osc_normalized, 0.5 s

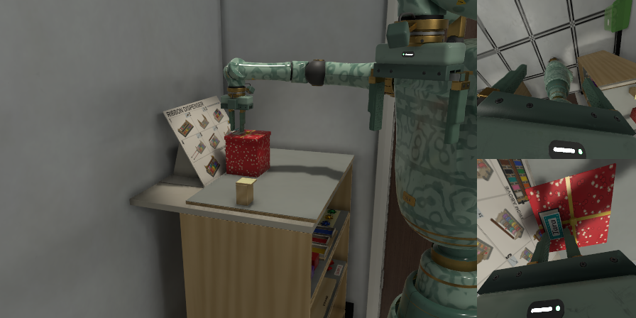R 530 -568 181, 1 0 -100, -85 53 -1, 28. L 379 379 368, 1 0 -100, 50 -86 0, 110. Base. Camera 700 948 502, -11 -95 -28, -99 12 -3

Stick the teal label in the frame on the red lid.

[0.018, -0.017, -0.050, 0.020, -0.002, -0.019, 0.57, 0.000, 0.000, 0.000, 0.000, 0.000, 0.000, -1.00, 0.000, 0.000, 0.000]
